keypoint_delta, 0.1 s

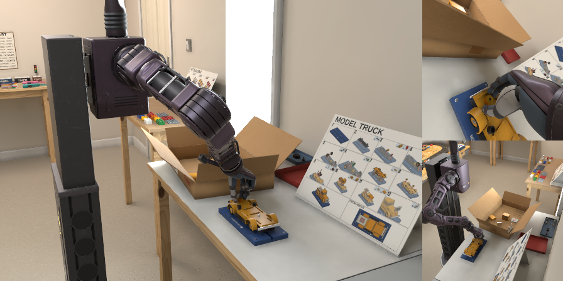R 79 516 1170, 0 100 -1, 64 0 76, 25, tips 12 21 105, 20 58 105, 5 58 105, -8 34 53, -18 32 49. Base. Camera 575, 0 28 96, 100 1 0

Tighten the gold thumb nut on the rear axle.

R501499500509499489489499512t500500500m500501500r500500501l500500501 B500500500
